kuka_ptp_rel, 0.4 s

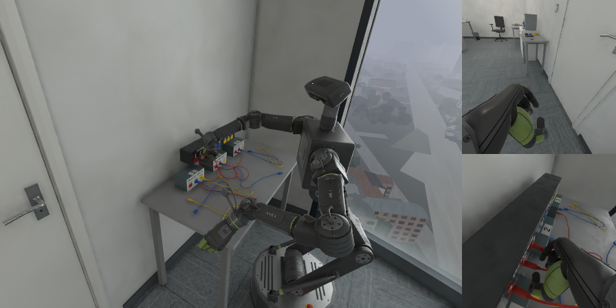R joints 89 18 -107 60 -112 93 -14, 631 -229 890, 42 -2 -91, -37 -92 -15, 15, tips 19 26 108, 17 68 107, 6 44 72, -10 41 63, -21 39 58. L joints 46 85 -67 122 20 -63 144, 477 427 911, 60 -22 -77, -34 -94 0, 12, tips 17 -28 106, 18 -66 108, 7 -44 74, -10 -41 66, -21 -39 60. Torso joints 407. Base. Camera 309 1043 1609, 11 -88 -46, -99 -15 5

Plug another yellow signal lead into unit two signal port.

R: PTP_REL {A1 2.42, A2 2.71, A3 -0.20, A4 15.76, A5 1.35, A6 8.17, A7 9.73}
R: GRIP(12.1)
R: SET_index({index_x 0.5, index_y -3.6, index_z 0.0})
R: SET_ring({ring_x 0.0, ring_y 0.1, ring_z 1.6})
L: PTP_REL {A1 -0.04, A2 0.03, A3 -0.02, A4 -0.15, A5 0.02, A6 0.20, A7 0.00}
SET_base({forward -0.3, left 0.0, turn_left -0.02})
